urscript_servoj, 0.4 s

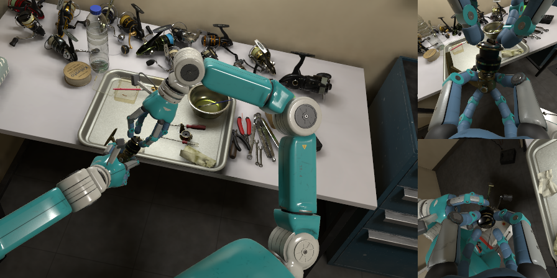R joints 147 61 -93 80 147 -79 163, 496 -79 237, 2 55 -84, -34 -78 -52, 35, tips 0 -25 123, 23 0 123, 0 23 123, -24 0 123. L joints 134 61 -82 115 -89 38 -18, 491 -30 173, 43 -72 -54, -57 -68 46, 28, tips 0 23 122, 25 0 123, 0 -19 121, -17 0 121. Torso joints 124. Camera -105 295 1097, 45 -46 -77, -58 -80 13
servoj([2.5572, 1.0592, -1.6225, 1.3973, 2.5695, -1.3755, 2.8499]) # right
rq_move(185) # right
set_thumb([0.000, -0.025, 0.123]) # right
set_index([0.023, 0.000, 0.123]) # right
set_middle([0.000, 0.023, 0.123]) # right
set_ring([-0.024, 0.000, 0.123]) # right
servoj([2.3451, 1.0598, -1.4287, 2.0005, -1.5491, 0.6701, -0.3112]) # left
rq_move(199) # left
set_thumb([0.000, 0.023, 0.122]) # left
set_index([0.025, 0.000, 0.123]) # left
set_middle([0.000, -0.019, 0.121]) # left
set_ring([-0.017, 0.000, 0.121]) # left
set_torso([0.124])

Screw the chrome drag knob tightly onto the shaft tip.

servoj([2.4506, 1.0493, -1.4486, 1.3885, 2.4651, -1.4369, 2.1399]) # right
rq_move(186) # right
set_thumb([0.000, -0.024, 0.123]) # right
set_index([0.024, 0.000, 0.123]) # right
set_middle([0.000, 0.024, 0.123]) # right
servoj([2.3423, 1.0590, -1.4311, 2.0009, -1.5522, 0.6681, -0.3096]) # left
rq_move(229) # left
set_thumb([0.001, 0.004, 0.113]) # left
set_index([-0.003, 0.000, 0.107]) # left
set_middle([0.008, -0.001, 0.112]) # left
set_ring([-0.009, 0.000, 0.118]) # left
set_torso([0.125])
